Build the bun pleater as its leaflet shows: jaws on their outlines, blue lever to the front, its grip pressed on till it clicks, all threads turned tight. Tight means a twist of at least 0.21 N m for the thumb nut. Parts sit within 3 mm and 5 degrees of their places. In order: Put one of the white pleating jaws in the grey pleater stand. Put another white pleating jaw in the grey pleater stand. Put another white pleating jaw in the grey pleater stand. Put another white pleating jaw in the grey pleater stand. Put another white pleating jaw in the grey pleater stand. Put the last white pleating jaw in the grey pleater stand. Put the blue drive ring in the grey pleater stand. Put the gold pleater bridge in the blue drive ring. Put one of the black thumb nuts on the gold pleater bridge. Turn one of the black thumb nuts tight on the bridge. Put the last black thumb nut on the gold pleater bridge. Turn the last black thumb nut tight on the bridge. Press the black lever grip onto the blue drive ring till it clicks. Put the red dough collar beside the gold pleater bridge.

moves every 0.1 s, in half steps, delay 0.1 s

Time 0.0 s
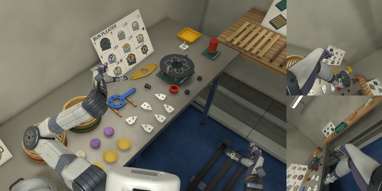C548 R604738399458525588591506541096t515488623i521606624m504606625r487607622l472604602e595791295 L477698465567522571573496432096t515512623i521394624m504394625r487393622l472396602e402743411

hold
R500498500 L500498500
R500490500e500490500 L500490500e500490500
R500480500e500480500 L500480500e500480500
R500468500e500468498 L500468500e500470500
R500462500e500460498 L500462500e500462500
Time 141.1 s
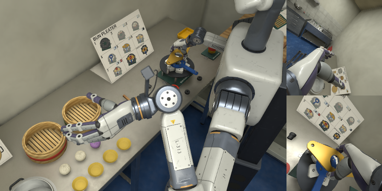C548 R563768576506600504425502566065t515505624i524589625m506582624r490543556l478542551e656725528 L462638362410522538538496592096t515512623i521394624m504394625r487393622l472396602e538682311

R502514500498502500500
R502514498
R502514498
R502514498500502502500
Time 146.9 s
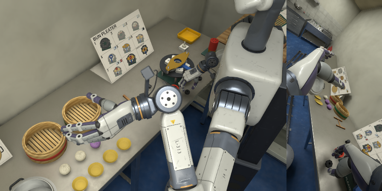C548 R577793535500600500401500485044t515517625i524577625m506576625r490540566l479539560e670702538 L462638362410522538538496592096t515512623i521394624m504394625r487393622l472396602e539682311

R500518500
R500534500
R500536502
R500526500
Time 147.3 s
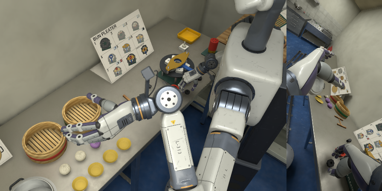C548 R577797535500600500401500485044t515517625i524577625m506576625r490540566l479539560e669704538 L463638361410522538538496592096t515512623i521394624m504394625r487393622l472396602e539682311

R500514500
hold
hold
Rt500506500i500496501m500495500
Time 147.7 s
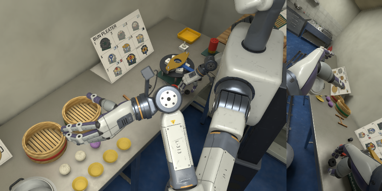C548 R577799535500600500401500485044t515517625i524577625m506576625r490540566l479539560e668705538 L462638362410522538538496592096t515512623i521394624m504394625r487393622l472396602e539682311

hold
Rt500506500i500496500m500495500
Rt500505500i500494500m500495500
Rt500505500i500494500m500495500
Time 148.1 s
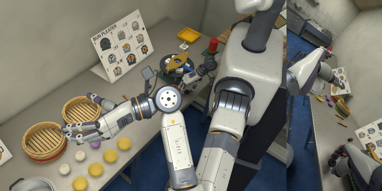C548 R577799535500600500401500485033t515523625i524572626m506571625r490540566l479539560e668705538 L462638362410522538538496592096t515512623i521394624m504394625r487393622l472396602e538682311

Rt500505500i500495500m500495500
Rt500505500i500494500m500495500
Rt500500499i500494500m500495500
Rt500505499i500497499m500498499
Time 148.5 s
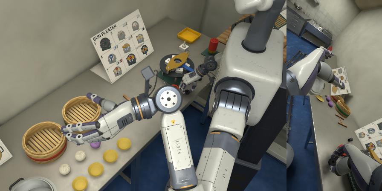C548 R577799535500600500401500485024t515527625i524567626m506566626r490540566l479539560e668705538 L462638362410522538538496592096t515512623i521394624m504394625r487393622l472396602e539682311

Rt502517495i499493497m500494497r500500497l500500498
Rt503529490i498490496m500490495l500500497
Rt503530489i498487496m500488495r500500497
Rt503528490i498486496m499487495r500500497l501500497
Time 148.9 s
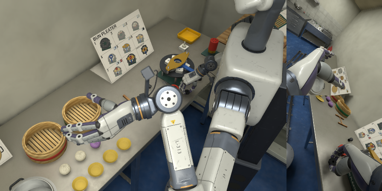C548 R577799535500600500401500485021t515529624i524566625m506565625r490540564l479539558e668705538 L462638362410522538538496592096t515512623i521394624m504394625r487393622l472396602e539682311

Rt503527490i498485495r500500497
Rr500500497l501501498
Rr500500497l500500498
hold
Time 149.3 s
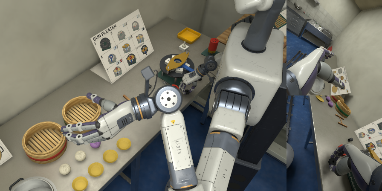C548 R577799535500600500401500485020t515530624i524565625m505564625r490540560l479540555e668705538 L462638362410522538538496592096t515512623i521394624m504394625r487393622l472396602e539682311

Rr500501497l500500498
R500492500
R500480500500498500500
R493460507500494500500r499501498l500501499
R478444519500488500500
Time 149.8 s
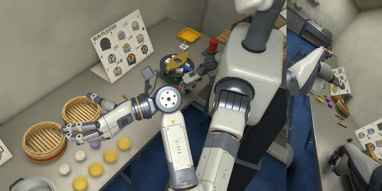C548 R577798535500600500401500484020t515530624i524565625m505564625r490541558l479540553e669704539 L462638362410522538538496592096t515512623i521394624m504394625r487393622l472396602e539682311

R460430531500480500500
R446424543500476500500r500502499l500501499
R436422552498474500500
R433424557498472500500
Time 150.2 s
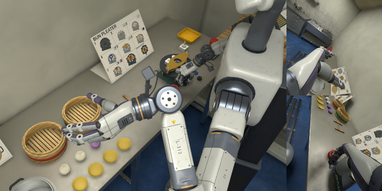C548 R570784540500600500404500472020t515530624i525565625m505564625r490542556l478541552e662692554 L463638362410521538538496592096t515512623i521394624m504394625r487393622l472396602e539682311

R431428559500472500500e426434564
R431428557500474500500e452480530
R438444552500476500500
R448474543500480500500
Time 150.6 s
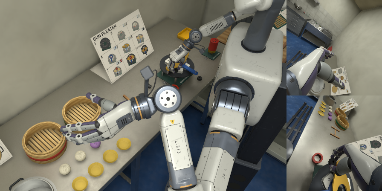C548 R556769552500600500411500454020t515530624i525565625m505564625r490543556l478541551e646679568 L462638362410522538538496592096t515512623i521394624m504394625r487393622l472396602e539682311

R462496530498486500500
R481504513
R493502505
R500500500502500500500
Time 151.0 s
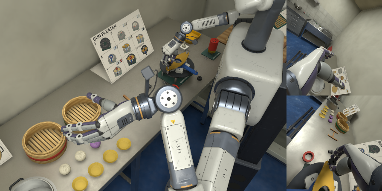C548 R548766559500600499416500445020t515530624i525565625m505564625r490543556l478541551e642688567 L462638362410522538538496592096t515512623i521394624m504394625r487393622l472396602e539682311

hold
hold
hold
hold
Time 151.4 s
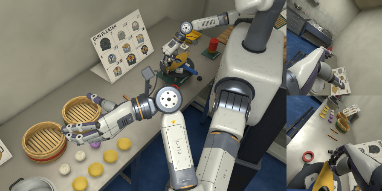C548 R548766559500600500417500445020t515530624i525565625m505564625r490543556l478541551e642688567 L463638361410522538538496592096t515512623i521394624m504394625r487393622l472396602e539682311

R500506502500500502500
R502510502
R502510500
R502508500
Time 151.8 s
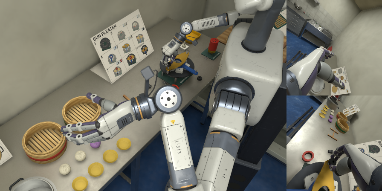C548 R548767559500600500417500445020t515530624i525565625m505564625r490543556l478541551e642689567 L462638362410522538538496592096t515512623i521394624m504394625r487393622l472396602e539682311

R500506500
R500506500
R498506500
R500506500
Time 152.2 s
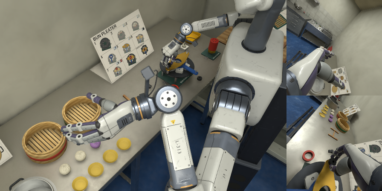C548 R548768559499600500417500445020t515530624i525565625m505564625r490543556l478541551e642690566 L462638362410522538538496592096t515512623i521394624m504394625r487393622l472396602e539682311

hold
Rt503523492i497486496m501489495
Rt502522492i497487496
hold
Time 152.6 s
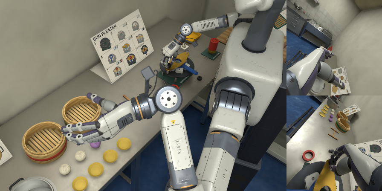C548 R548769559499600500417500445020t515530624i524565625m505564625r490543556l478541551e642691566 L462638362410522538538496592096t515512623i521394624m504394625r487393622l472396602e539682311

hold
R500502500t502520493i498488496m500491496
R500504500t502518494i498489497m500492497
R500506500t502517495i498490497
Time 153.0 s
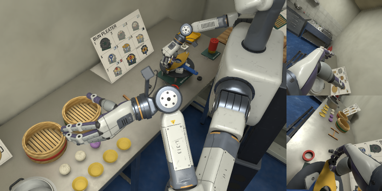C548 R548769559499600500417500445021t515529624i524566625m506565625r490543556l478541551e642691566 L462638362410522538538496592096t515512623i521394624m504394625r487393622l472396602e539682311

R500506500498502500500t502516495m500493497
R500504498500512500500i498491497
R498502498500528498500t502515496
R500502498500548498500i499491498m500494498
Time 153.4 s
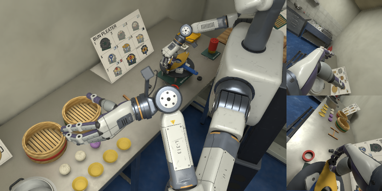C548 R548770559500600500415499448021t515529624i523566625m506565625r490543556l478541551e642692566 L462638362410522538538496592096t515512623i521394624m504394625r487393622l472396602e539682311

R498502498500562500500i499492498e526494490
R499500496500570500500e547552455
R500500498500578500500t503515496e554602422
R500502500500584500500
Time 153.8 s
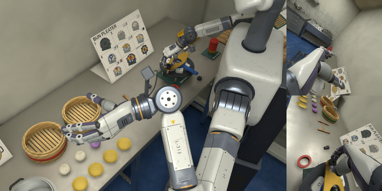C548 R548770559500600500401500485022t513528624i523564625m506564625r490543556l478541551e647692563 L462638362410522538538496592096t515512623i521394624m504394625r487393622l472396602e539683311

R500502500502592500500t505515496
R500500502502600500500
R500502502500604500500
R500502502500606500500
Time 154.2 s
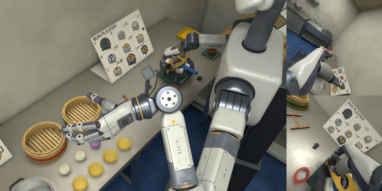C548 R548770559500600500411500546022t514528624i523565625m506565625r490543556l478541551e652718542 L463638362410522538538496592096t515512623i521394624m504394625r487393622l472396602e539682311

R500500500500606498500
R500500500500606498500
R500502500500606498500e386566421
R500502500500606498500
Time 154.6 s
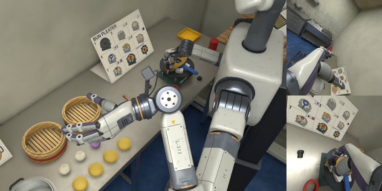C548 R548770559499600500465500594022t515528624i523565625m507564625r490543556l478541551e637739519 L462638361410522538538496592096t515512623i521394624m504394625r487393622l472396602e539682311

R500502500498604498500e380530456
R500500502498604498500
R500500500501574496500e414506483
R500500500500536498500t502514497i499494499m500496499
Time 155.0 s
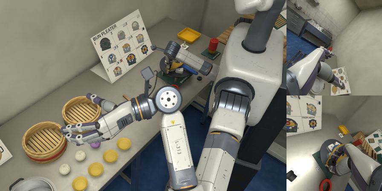C548 R548770559499600500537500593022t515527624i523565625m507564625r490543556l478541551e614746508 L462638361410522538538496592096t515512623i521394624m504394625r487393622l472396602e538682311

R500500500498506498500t501506499i500497500m500498500
R500500500498494500500t501500500i500501500m500501500
R500500502498464500500t501498500i500503500m500503500
R500500502498424500500t501496500i500505500m500505500
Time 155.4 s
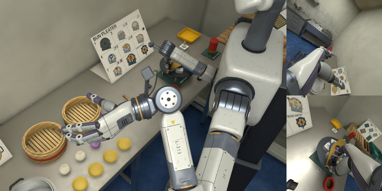C548 R548770559500600500550500587023t515526625i524565626m507564625r490543556l478541551e610746507 L463638361410522538538496592096t515512623i521394624m504394625r487393622l472396602e539682311

R500500500500398498500t500495500i500506500m500506500r500499502l500499502e617476551
R500502498500390500500i500504500r500498506l501498505
R500502498500390500500t499498499r500499504l500499504
R500500498498390502500t499500500r500497504e613428587
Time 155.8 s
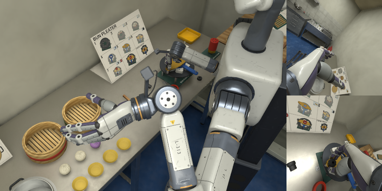C548 R548770559501600500489500599034t516521625i524571625m506570625r490542558l478540553e630742516 L462638362410522538538496592096t515512623i521394624m504394625r487393622l472396602e539683311

R498498498498390502500t500501500r500498504l500500502
R498498500498390502500
R498500500500390502500t500501500
R500500498500390502500r500500502l500500502
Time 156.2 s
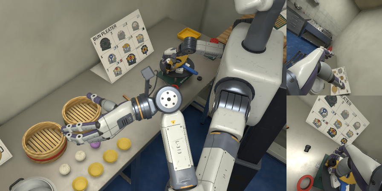C548 R548770559501600500423501564035t515522625i524571625m506571625r490539563l478540556e649725536 L462638362410521538538496592096t515512623i521394624m504394625r487393622l472396602e538683311

R500500498498400502500
R500498500498418502500r500501501
R500498502498430500500r500501501l501500501
R499498504500434500500e454428553
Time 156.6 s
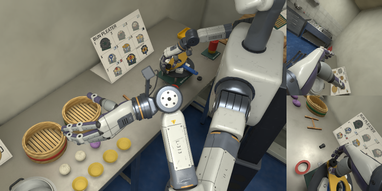C548 R548771558500600500400500500034t515522625i524571625m506571625r490539565l478540558e650696560 L463637362410521538538496592096t515512623i521394624m504394625r487393622l472396602e538682311

R501500506500432500500
R500500502498432502500l500499501
R500498500498426502500
R500498500498410500500
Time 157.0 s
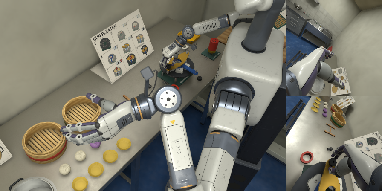C548 R548771559501600500411501454034t515522625i524571625m506571625r490540566l479539559e642689567 L462638362410522538538496592096t515512623i521394624m504394625r487393622l472396602e538682311

R500500500500396500500
R498500500500392500500
R498500500500390500500
R500500500500390498500
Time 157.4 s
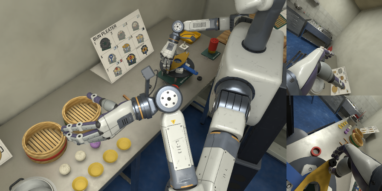C548 R548770559499600500460500408034t515522625i524571625m506571625r490540566l478539560e631701565 L462638362410522538538496592096t515512623i521394624m504394625r487393622l472396602e538682311

R502500500500390498500
R502500502502390498500
R500500502502390498500e422492506
R498500502502390498500e430464518
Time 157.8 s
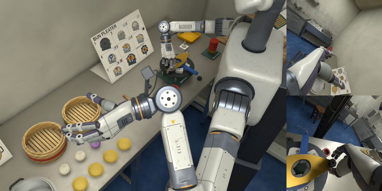C548 R548770558499600499536499407034t515522625i524571625m506571625r490540566l478539560e613707565 L462638362410522538538496592096t515512623i521394624m504394625r487393622l472396602e538682311

R499500504502406498500t500506500i500495500m500495500e446454521
R502500502502442498500
R504500503500476498500i500495500m500495500
R502500500t500505500i500494500m500495500
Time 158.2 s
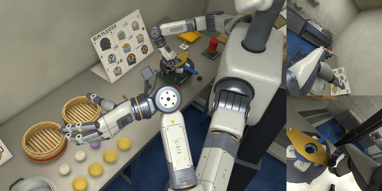C548 R548770559500600500584500446027t515526625i524568626m506568625r490540566l478539560e601700568 L462638362410522538538496592096t515512623i521394624m504394625r487393622l472396602e539682311

Rt500501500i500495500m500495500
Ri500497500m500499500
Rt501507498i500498499m500498499
R500502500502504500500t501514496i499496498m500496498r500500497l501501498
R500502500502534500500t501518495i499493497m500494497
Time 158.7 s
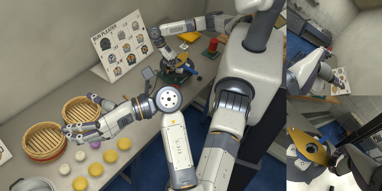C548 R548770559500600500586500448024t515525625i524564626m506565626r490540566l478539560e601701568 L463638362410522538538496592096t515512623i521394624m504394625r487393622l472396602e539682311

R500500500500574500500t501516496r500500497l501501497
R502500500498600500500m499494498r500500497l501500497e551488509
R500500498500608502500t503515496r500500497
R500500498500608502500r500500497l500500498
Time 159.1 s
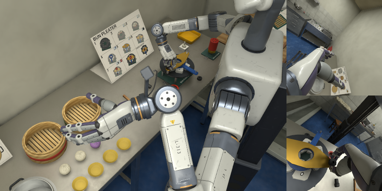C548 R548771559500600500556500417022t513528624i524564625m507564625r490540563l479540557e607700568 L462638362410522538538496592096t515512623i521394624m504394625r487393622l472396602e539683311

R500500498500608502500t504515496r500500497l500500498
R500500500500608500500
R500500500500608500500r500501497l500501498e577442510
R500500500500608502500
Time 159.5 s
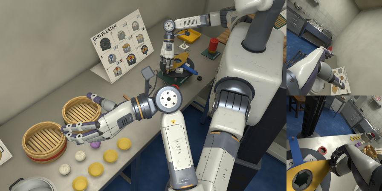C548 R548771559501600501484501401021t514528624i524564625m506564625r490540559l479540554e622694570 L462638362410522538538496592096t515512623i521394624m504394625r487393622l472396602e539683311

R500500500500608502500
R500500500500592502500t504515496i498492498r499501499l500501498
R500500500500570502500
R500500500500556502500
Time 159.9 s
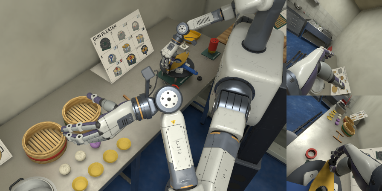C548 R548771559501600500422501437021t514528624i524565625m506564625r490541557l479541552e634681572 L463638362410521538538496592096t515512623i521394624m504394625r487393622l472396602e539683311

R500500500502554500500r500501499
R500500500502550500500
R500500500500544502500
R500500500498540502500
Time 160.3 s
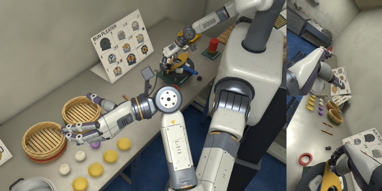C548 R548771559501600501404501471021t515528624i524565625m506564625r490542556l478541551e636674573 L462638362410522538538496592096t515512623i521394624m504394625r487393622l472396602e538682311

R500500498498538500500
R500500498500540500500
R500500500500544500500
R500500500500554500500
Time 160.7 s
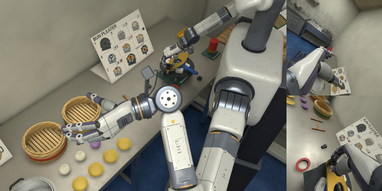C548 R548771559500600500400500498021t515528624i524565625m506564625r490542556l478541551e637673572 L462638362410522538538496592096t515512623i521394624m504394625r487393622l472396602e538682311

R500500500500566500500
R500500500500576500500
R498500500500590500500
R500500502500602498500
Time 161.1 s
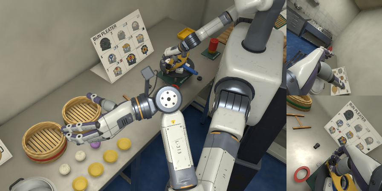C548 R548771559500600499409500540021t515528624i524565625m506564625r490542556l478541551e639679571 L462638362410522538538496592096t515512623i521394624m504394625r487393622l472396602e538682311

R500500502500608498500
R500500502502608498500
R500500502502608498500
R500500502500608498500
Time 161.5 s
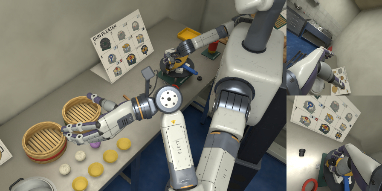C548 R548771559499600500459500591021t515528624i524565625m506564625r490542556l478541551e636703563 L463638361410522538538496592096t515512623i521394624m504394625r487393622l472396602e538682311

R500500502498610498500e420602437
R500500500498598498500e420564459
R500500500501558496500
Rt501510498i499495499m500497499r500501500
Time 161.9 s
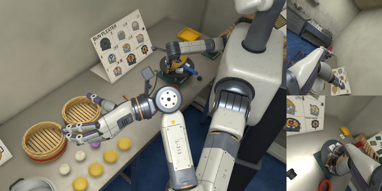C548 R548771559499600500531501595021t515527624i523564625m506563625r490542556l478541551e622723551 L462638361410522538538496592096t515512623i521394624m504394625r487393622l472396602e538682311

R500500500500498498500t501502500i500499500m500499500r500501500
R502500500498480500500t501498500i500502500m500501500r500499500
R500500500498440500500t501497500i500504500m500504500r500499500e544450538
R500500502500404500500t500495500i500506500m500507500r500499501l500500501
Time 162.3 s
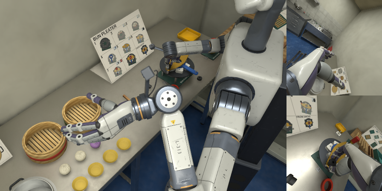C548 R548771559500600500534500594024t515526625i524565626m506564625r490543556l478541551e621723551 L463638362410522538538496592096t515512623i521394624m504394625r487393622l472396602e539682311

R500500500500386500500m500508500r500499502l500499503
R500500498500384500500m501504500r500499506
R501500496498384500500r500499504l501498506
R498500498498382500500t499501500l500500504
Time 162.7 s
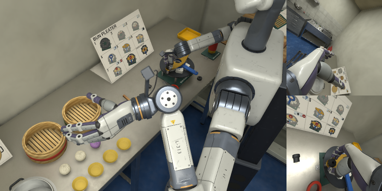C548 R548771559500600501464500593035t516521625i524571626m506572625r490541559l478541553e634704563 L463638362410522538538496592096t515512623i521394624m504394625r487393622l472396602e539683311

R498500498498384500500r500500502l500500503
R500500498498392502500l500500502
R500498500498418502500r500500502e493428519
R500498502498446502500r500500502
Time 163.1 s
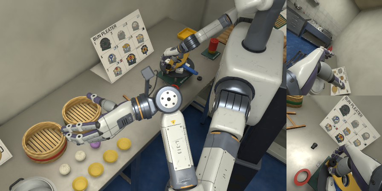C548 R548771559501600501407501538034t515522625i524571626m507571625r490540562l478540557e638680571 L462638362410522538538496592096t515512623i521394624m504394625r487393622l472396602e539683311

R500498502498458502500r500500502l501500501
R502500500500460500500r500500502
R500500500500460500500r500500502
R500500500500462500500e489492504
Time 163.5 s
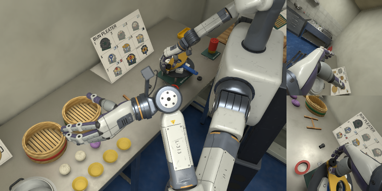C548 R548771559501600500400501503034t515522625i524571626m507571625r490540565l479540559e637674572 L462638362410522538538496592096t515512623i521394624m504394625r487393622l472396602e538682311

R500500502500462502500l500499501
R500500502500462502500
R500502500500464500500
R498500498500464500500
